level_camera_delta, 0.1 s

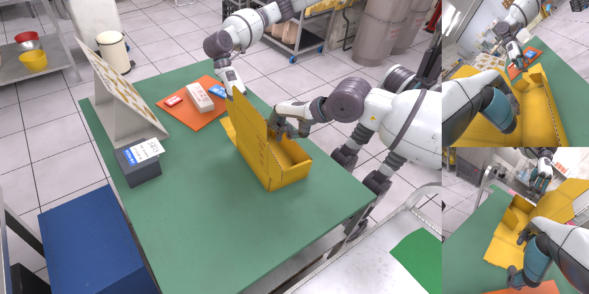R 49 689 846, 3 100 -9, 34 -9 -94, 38, tips 23 18 143, 22 98 145, 9 55 93. L 172 597 601, -20 98 -5, 70 11 -71, 0, tips 34 -58 103, 25 -65 155, 8 -55 98. Base. Camera 731, -1 72 69, 100 1 0

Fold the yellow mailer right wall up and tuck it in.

R500500500500500500501t500500500i500500500m499500501 L500502501500500500500t496503497i501506499m500500495 B500500500
